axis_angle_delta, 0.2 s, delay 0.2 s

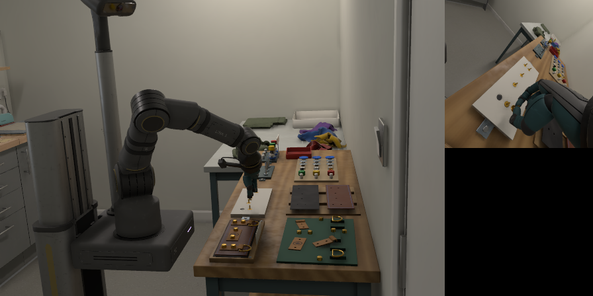R 366 162 50, 1 -12 -99, 3 99 -12, 0, tips 14 32 90, 16 45 91, 6 37 55. Base. Camera 585 -1309 546, -19 96 -22, 98 19 -6

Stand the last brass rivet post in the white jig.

position: -2.9 1.3 -1.8; rotation: 0.07 0.25 0.97 2.1; thumb: 0.1 0.4 -0.2; index: 0.0 -0.3 -0.2; middle: 0.0 0.0 0.0
base: 0.0 0.0 0.0
